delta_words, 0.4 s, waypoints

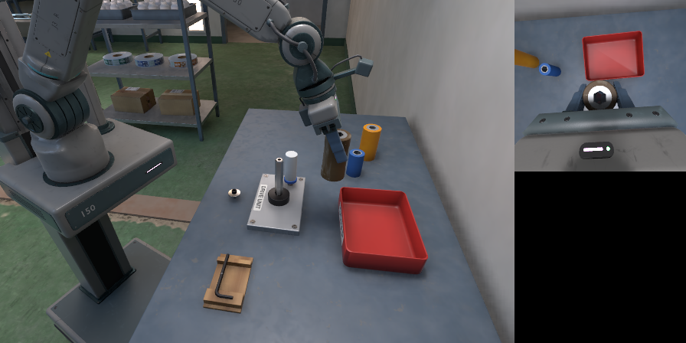R 158 333 528, 41 91 -6, -16 0 -99, 49. Camera 523, -2 59 81, 100 3 0

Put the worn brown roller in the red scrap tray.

R right 86 down 55 near 34 cw 2 close 10
